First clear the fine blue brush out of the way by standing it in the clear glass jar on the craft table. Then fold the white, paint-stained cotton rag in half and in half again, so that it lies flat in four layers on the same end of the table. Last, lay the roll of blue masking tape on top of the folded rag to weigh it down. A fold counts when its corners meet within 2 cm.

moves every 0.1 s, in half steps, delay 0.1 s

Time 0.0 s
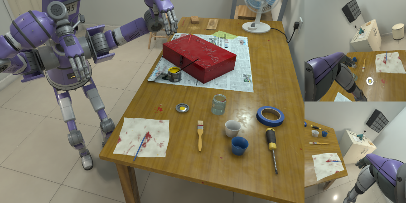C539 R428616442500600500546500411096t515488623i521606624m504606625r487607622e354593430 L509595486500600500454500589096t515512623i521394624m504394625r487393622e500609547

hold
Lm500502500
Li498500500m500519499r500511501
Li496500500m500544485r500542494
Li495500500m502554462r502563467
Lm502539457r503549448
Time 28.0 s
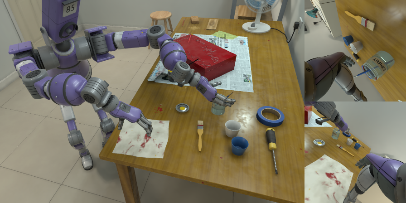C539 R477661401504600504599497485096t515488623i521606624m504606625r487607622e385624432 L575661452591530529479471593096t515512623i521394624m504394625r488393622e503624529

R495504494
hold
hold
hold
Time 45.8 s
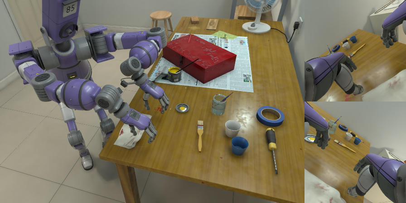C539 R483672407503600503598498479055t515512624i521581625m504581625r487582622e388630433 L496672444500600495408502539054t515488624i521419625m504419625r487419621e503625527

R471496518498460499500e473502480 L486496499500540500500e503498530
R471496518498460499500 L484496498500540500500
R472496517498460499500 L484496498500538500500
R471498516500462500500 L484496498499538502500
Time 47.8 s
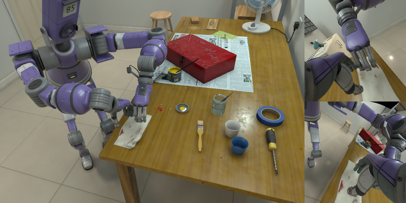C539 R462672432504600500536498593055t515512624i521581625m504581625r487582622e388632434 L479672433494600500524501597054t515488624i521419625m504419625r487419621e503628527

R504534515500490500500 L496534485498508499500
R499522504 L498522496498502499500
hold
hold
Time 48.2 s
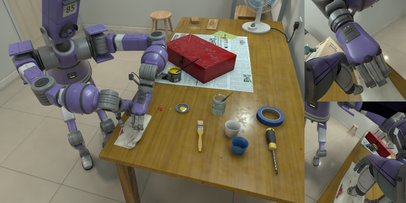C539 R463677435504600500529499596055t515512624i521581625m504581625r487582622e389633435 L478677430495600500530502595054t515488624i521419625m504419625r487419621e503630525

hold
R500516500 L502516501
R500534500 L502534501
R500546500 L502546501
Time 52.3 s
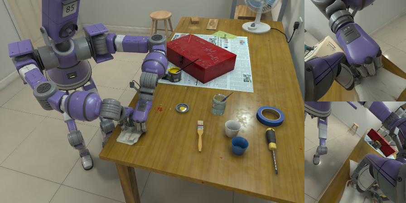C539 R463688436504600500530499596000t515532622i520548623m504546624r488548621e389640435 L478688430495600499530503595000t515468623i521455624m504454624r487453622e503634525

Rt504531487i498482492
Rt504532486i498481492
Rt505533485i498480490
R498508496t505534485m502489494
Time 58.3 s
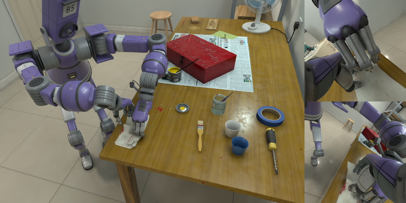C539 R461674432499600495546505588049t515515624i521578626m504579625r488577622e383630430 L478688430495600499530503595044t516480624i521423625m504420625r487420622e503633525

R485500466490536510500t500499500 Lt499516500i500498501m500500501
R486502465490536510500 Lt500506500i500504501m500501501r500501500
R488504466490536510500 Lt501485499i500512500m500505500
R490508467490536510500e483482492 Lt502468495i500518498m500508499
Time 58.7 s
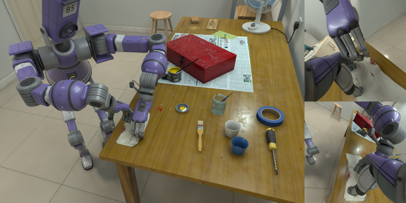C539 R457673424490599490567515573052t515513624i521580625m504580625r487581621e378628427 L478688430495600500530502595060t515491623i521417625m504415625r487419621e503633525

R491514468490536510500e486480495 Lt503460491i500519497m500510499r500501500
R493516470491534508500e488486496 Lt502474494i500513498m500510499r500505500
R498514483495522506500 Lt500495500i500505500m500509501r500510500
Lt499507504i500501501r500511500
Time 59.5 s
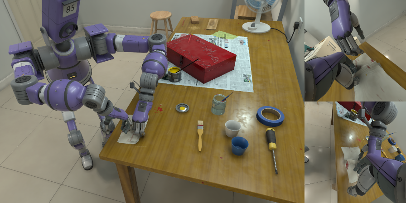C539 R455676418480597487582524552052t515513624i521580625m504580625r487581621e376625426 L478688430495600499530503595017t516464622i521437624m504429624r487434622e503633526

L495440516507500498500r500501500
L486438535511500496500t500512502i500491501m500497501r500491500
L478456563517500490500t500517501i500486501m500491501r500489500
L472484584521502488500t500515501i500485501m500490501r500488500e502476534
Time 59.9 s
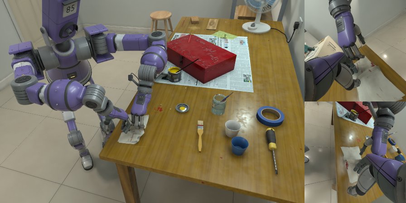C539 R455676418480597487582524552052t515513624i521580625m504580625r487581621e376625426 L477677435497600504530497595031t515474624i521430625m504428625r487430622e503628529

L474498585521502488500t500509500i500492500r500491500
L476500575520500490500i500498500
L481500558519500492500
L484500545515500494500
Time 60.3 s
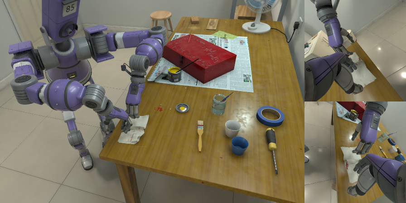C539 R455676418480597487582524552052t515513624i521580625m504580625r487581621e376625426 L472676453505598518529481594052t515486624i521419626m504420626r487419622e504626536

L491500526
hold
hold
hold
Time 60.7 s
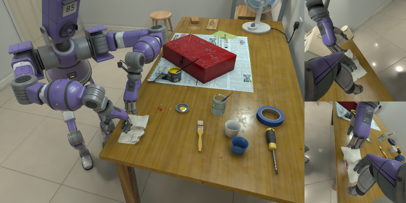C539 R455676418480597487582524552052t515513624i521580625m504580625r487581621e376625427 L470676457507597523529476593052t515487624i521420626m504420626r487419622e504626537

hold
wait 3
R507514500 L511514496
R514528498 L521528488
R517538498 L525536486
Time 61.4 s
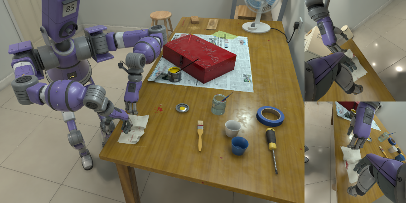C539 R456679418480597487582524552052t515513624i521580625m504580625r487581621e377626427 L472679456507597523529476593052t515487624i521420626m504420626r487419622e504627537

R515540496 L524538488
R508534499 L515534494
R503526500 L506530499
R498514493 L504516505
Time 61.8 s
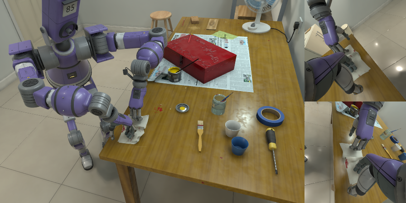C539 R458686418479597487582524552052t515513624i521580625m504580625r487581621e380631428 L476686455507597523529476593052t515487624i521420626m504420626r487419622e504629536

R492506487 L506506512
R490504483 L508506519
R489504482 L508506519
R490504483 L508506519m500500499
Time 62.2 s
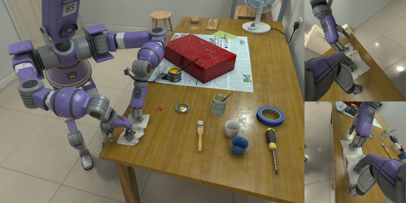C539 R457686415480597487582524552052t515513624i521580625m504580625r487581621e379631428 L477686457507597522529477593052t515487624i521420626m504420626r487419622e504630539

R491504486 L507506518
R493504490 L505506514
L504506508
L502506504
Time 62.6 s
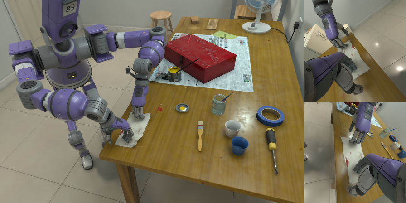C539 R456686413480597487582523552053t515513624i521581625m504580625r487581621e378631427 L478686459507597521529477593053t515487624i521419626m504420625r487419622e504630542

Le500490497
Li500502499
hold
hold
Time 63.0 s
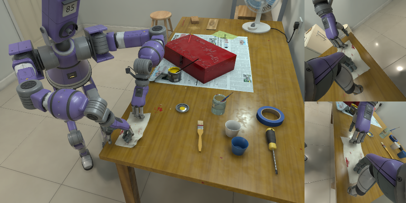C539 R456686413480597487582523552053t515513624i521581625m504580625r487581621e378631427 L478686459507597522529477593053t515487624i521419625m504420625r487419622e504629542

Li500502500
Ri500499500 Lm500500501
Li500502501
Rm500501500 Li500501501m500499500
R498492499t500499500i499500500r500501500 L502496501t500501500i500500501r500499500
R498472499 L502484501m500498500
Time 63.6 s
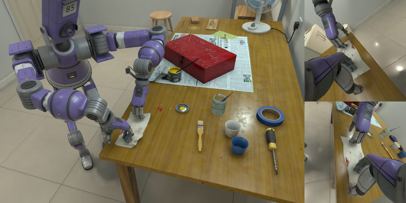C539 R456685413480597487582524552053t515513624i521581625m504581625r487581621e378631427 L478686459507597522529477593053t515487624i521420626m504419625r487419622e504629542

R502460507501492498500 L501470496m500499500
R507460520504482495500i501501500 L500460490499500502500i500499500
R510476530508474493500 L500466473495500504500
R512488534509468492500 L504482455488500506500
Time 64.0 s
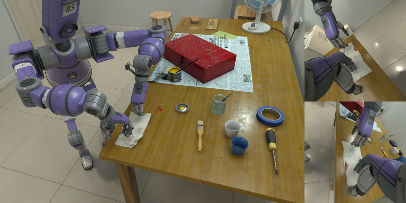C539 R457678416484598488576520561054t515512624i521581625m504581625r487582621e379629428 L478679457506598521529478593054t515488624i521419626m504418625r487418622e504627540

R511498536509466492500e512506507 L504492438484500508500
R512500537509466492500e517504510 L505496434484500508500
R512498537509466492500 L504496435484500508500
R512498537510466490500 L504498441484500508500
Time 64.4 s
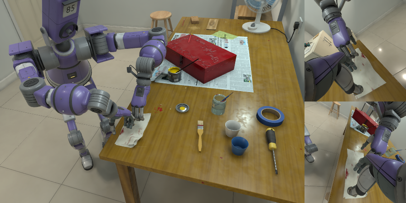C539 R459678423493599491560512579053t515512624i521582625m504578625r487582621e382630430 L479678444500599511530490595053t515488624i520421626m504418625r487418622e504628533

R515498544510466490500m500504500 L499498444487500508500
R518496556512460491500m500503500 L502494444488498506500i500488499
R520494570509454492500m500501500r504518500 L502492444489496504500i500478500
R501500496497504500500r503526501 L492500507503502500500t500495500i500474501m500505500r500505500
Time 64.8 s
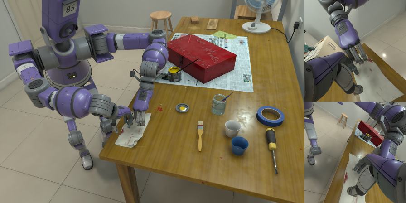C539 R463677432501600500542500591055t515512624i521582625m504582625r487578622e387633433 L479677434495600500531502595053t515488624i521422625m504418625r487418622e503630529

Rr501506500 L498510539511502496500i500498500
Rr500499500 L498504526i499506500
Rr498496500 L496502505t500499500i501509500
Rr498497500 Li501507500
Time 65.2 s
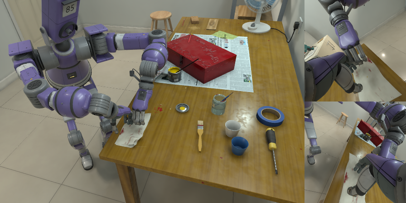C539 R460678425499600496552504586055t515512624i521582625m504582625r489584621e384633431 L480678438496600504531497595046t515483624i520421625m504423625r487423622e504630531

R499500494502502501500r498497500 L498500503t500504500i501501500m500496500r500496500
R492498494503492500500r498497500 L508500509498502499500t500505500i501498500r500495500
R488498493505482496500r497497501 L520500513494502501500
R482498494508476496500 L532498511492500501500i501498501
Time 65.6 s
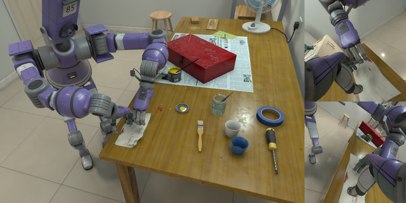C539 R459678424501600497545503589055t515512624i521582625m504582625r487581622e385633431 L481678439496600504531498595052t515487624i521421625m504419625r487419622e504631533

R483498500505476496500r500501500 L532496504i500498500m500499500
R490500513504482498500 L518498489497500500500
R502502527503488500500 L502500474497500500500
R511502536503494500500r501501500 L489502464
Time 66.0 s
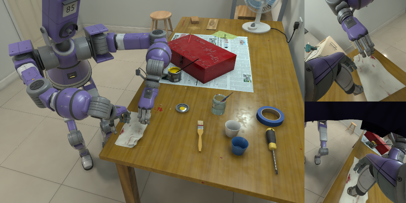C539 R457678427503600500533499594055t515512624i521582625m504582625r487581622e386634432 L485678437495600500531501595054t515488624i521419625m504419625r487418622e504631533

R514502538500496500500 L486502465
R516502535e505496504 L482500471e496492469
R521502528 L478500479e497492478
R522500517 L478500489e498496486
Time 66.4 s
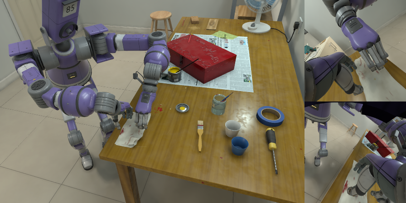C539 R461678434503600500531499595055t515512624i521582625m504582625r488582622e387634433 L482678431495600500531501595055t515488624i521419625m504419625r487418622e503630527

R519500504 L482502497e499500494
R511498498 L490498500e500498500
R504500501 L494500501e500498500
hold
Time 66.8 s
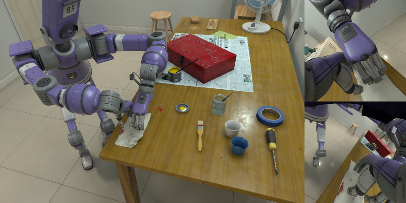C539 R464678435503600500531499595055t515512624i521582625m504582625r488582622e391634436 L479678431496600500531501595055t515488624i521419625m504419625r487418622e503630526

hold
R499516502 L502516501
R500532503 L500532503
R500544503 L500544503
R503544502 L500544503
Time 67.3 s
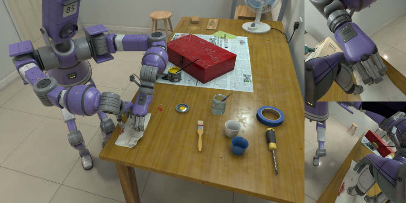C539 R464682435503600500531499595055t515512624i521582625m504582625r488582622e390637435 L479682431495600500531501595055t515488624i521419625m504419625r487418622e503632526

R500538503 L500538503
R500528503 L500530503
R500516500 L502516501
L502516501
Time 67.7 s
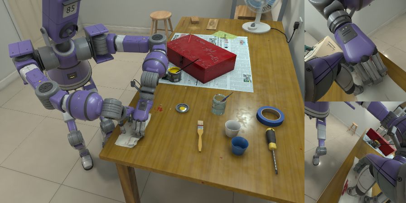C539 R464688436503600500531499595056t515511624i521581625m504582625r488582622e391640436 L479688431496600499531502595055t515488624i521419625m504419625r487418622e503634527

R501514498
Rt500502501 Lt500499500
Rt500504500i500497500m500497500r500497500 Lt500497500i500503500m500502500r500503500
Rt500505500i500495500m500495500r500495500 Lt500495500i500505500m500505500r500505500
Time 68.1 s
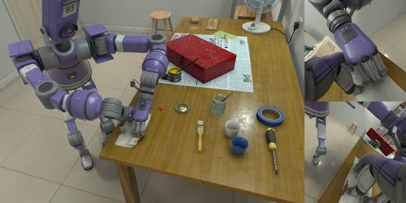C539 R464688436503600499531500595055t515511624i521581625m504581625r488581622e391640436 L479688431496600500531501595054t515488624i521419625m504419625r487419622e503634526

R501514498503500500500m500495500r500495500 Li500505500r500505500
Ri500495500m500495500r500495500 Li500505500m500504500r500505500
Rt500505500i500495500m500495500r500495500 Lt500495500i500504500m500504500r500505500
R500514500t500506500i500495500m500495500r500495500 Li500504500m500504500r500505500
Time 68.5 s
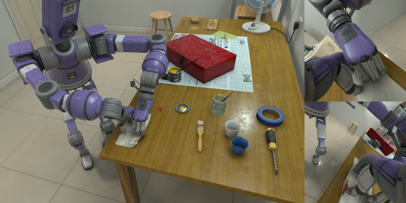C539 R464688435503600500531499595049t515512624i521577625m504575625r488574622e391640436 L479688432496600500531501595048t515488624i521426625m504424625r487426622e503634526

Rt500501500i500495500m500495500r500495500 Lt500499500i500504500m500504500r500505500
Ri500495500m500495500r500495500 Li500504500m500504500r500505500
Ri500495500m500495500r500495500 Li500504500m500504500r500505500
Ri500495500m500495500r500495500 Li500504500m500504500r500505500
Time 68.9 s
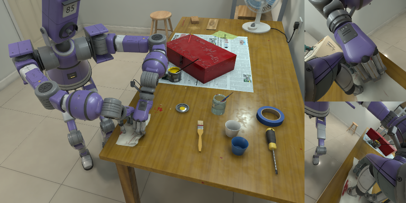C539 R464688436503600500531499595044t514511624i521573625m504568625r488568622e390640436 L479688431496600500531501595044t515488624i521430625m504429625r487432622e503634526

Ri500495500m500495500r500495500 Li500504500m500504500r500505500
Ri500495500m500495500r500495500 Li500504500m500504500r500505500
Ri500495500m500495500r500495500 Li500505500m500504501r500505500
Ri500495500m500495500r500495500 Li500505500m500504501r500505500
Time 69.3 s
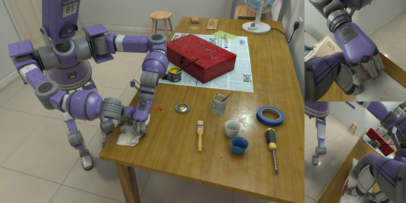C539 R464688436503600500531499595040t514511624i521569626m504562625r488562622e390640436 L479688431496600500531501595040t515488624i521434625m504433625r487439622e503634526

Ri500494500m500495500r500495500 Li500505500m500504501r500505500
Ri500494500m500495500r500495500 Li500506500m500505500r500505500
Ri500499500m500495500r500495500 Li500506500m500505500r500506500
Rm500495500r500494500 Li499507499m500505500r500506500
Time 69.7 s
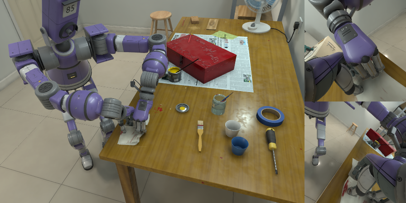C539 R464688436504600501531498595034t514511624i521566626m504556626r488555622e390640436 L479688431496600499531502595034t515488624i522440626m504439625r487445622e503634526

Rm500494500r500494500 Li499507499m500505500r500506500
Rm500494500r500494499 Li500502499m500505500r500506500
Rm500494499r500494499 Lm500505500
Rt502513499i500495499m500497498r500501499 Lm500505500
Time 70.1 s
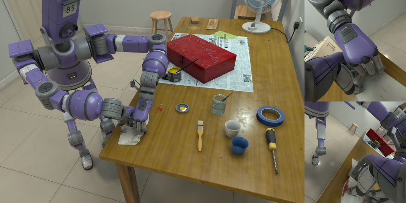C539 R464688436504600501531498595031t514512624i521565625m504550626r487549622e390640436 L479688431495600499531502595029t516487624i521443625m504444625r487452622e503634526

Rt503528495i499487496m501494496 Lt500488500i499504499m500501499r500496500
Rt505541489i499480493m501490494r500501500 Lt501473496i499512496m500505497r500496500
Rt505537487i499482493m501488494r500499500 Lt503460489i499519492m500509495r500498500
Rt503526490i500488495m501488495r500497500 Lt503463487i499520491m501511496r500502500
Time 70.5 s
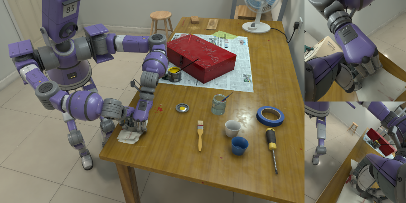C539 R464688436504600500531498595000t515534621i520551622m504548623r487551621e390640436 L479688431496600500531502595007t518470622i523450623m504447624r487450622e503634526

Rt504526489i500487495r500496500 Lt501470488i496518492m501511496r500504500
Rt504527489i500486495 L500512503502500501500t500470488i495518493m501512496
Rt504528488i498485494r501495498 Lt500469487i497520491m501513495
Rt503530487r501494497 Lt501468486i497521490m501514495
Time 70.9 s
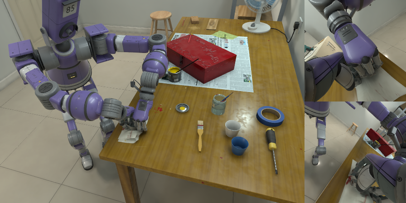C539 R464688436504600501531498595000t516533622i526549623m504548625r487548622e390640436 L479688431495600499531502595003t519469623i521452624m503450624r487453622e503634527

Ri494487494 Lt501466485i497522489m502514495
Rt504531486i495485493 Lt501465484
Rt504531486i497483492 Li497522488
Lt499466484m500510494
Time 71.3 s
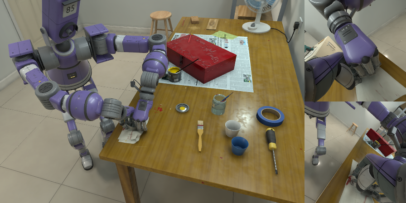C539 R464688436504600501531498595000t515534622i521550624m504548625r487547621e390640436 L479688431495600499531502595000t521467623i521453625m505454625r487453622e503634527

R498510496 L502514501
R496496492498500503500 L499500494500500500500
R494478488495500504500i499482491 L496484485497500500500
R490460477489502504500t505531485e495462496 L490464470490500503500e499486484
R485450464482502507500t505532485 L486450459484500505500
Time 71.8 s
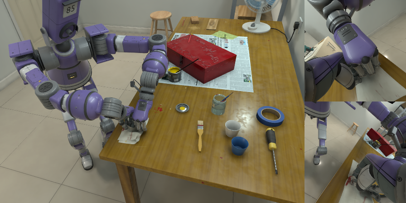C539 R463685434502600498530501595000t515534623i521550624m504548626r487546621e390637435 L478686429495600498531504595000t521467623i521452625m505455625r487453622e503633525

R478450449474500508500 L481448446477498508500
R476460439470500510500 L477458438473500510500
R474462431468500509500 L476460432468500509500
R473464430467500510500 L474462431466500509500
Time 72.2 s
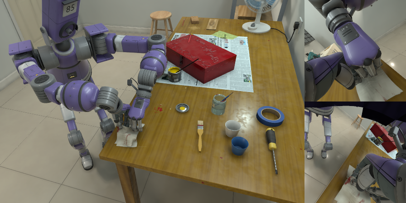C539 R459676423497598480530520593000t515534623i521550624m504548626r487546620e390627435 L474676417489598481530521593000t521467623i521452625m505455625r487453622e501634520

R473472430467500510500 L474468431467500510500
R474482428470500510500 L472476427467500510500e488516463
R472490424470502510500 L470486423467500510500
R471496426470502510500r501497499 L470494423468498509500
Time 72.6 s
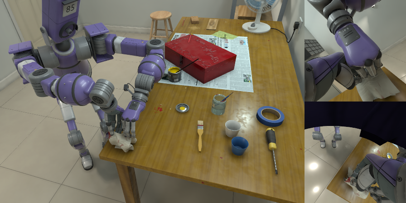C539 R453670407490591459528542586000t515534623i521549624m504548625r487545620e390623436 L468669401482590459528544585000t521467623i521452625m505455625r487453622e499637512

R472502427471500508500 L474500425470498510500
R474504428471500508500 L474500428471500508500
R478502439477500508500 L478500439475500506500
R483500452482500507500 L482500451481500506500
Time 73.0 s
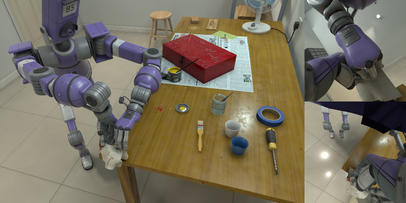C539 R447670391484580442525560576000t515534623i521549624m504547625r488544620e390622437 L462668385477578442525562575000t521467623i521452625m505455625r487453622e493647502

R489500472489500504500 L490502470488500503500
R496502489494500501500
hold
Ri498482491
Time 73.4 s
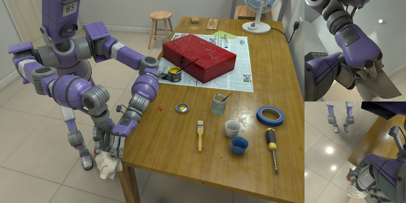C539 R445670386483575436524566571000t515534623i521549624m504547625r488544620e390623437 L460668380475574437523568570000t521467623i521452625m505455625r487453622e490651499

hold
hold
hold
hold
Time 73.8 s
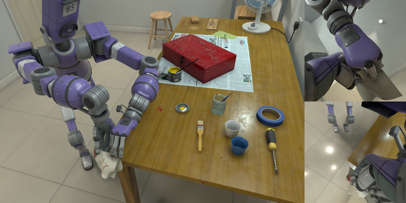C539 R445670386483575436524566571000t515533623i521549624m504547625r488544620e390623437 L460668380475573437523568570000t521467623i521452625m505455625r487453622e490651499

hold
hold
hold
hold
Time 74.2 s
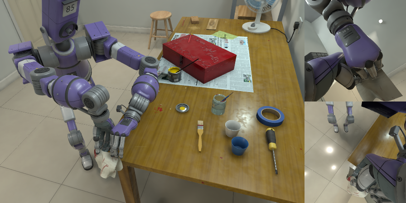C539 R445670386483575436524566571000t515533623i521549624m504547625r488544620e390623437 L460668380475573437523568570000t521467623i521452625m505455625r487453622e490651499

hold
hold
hold
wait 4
R500524500 L500522497
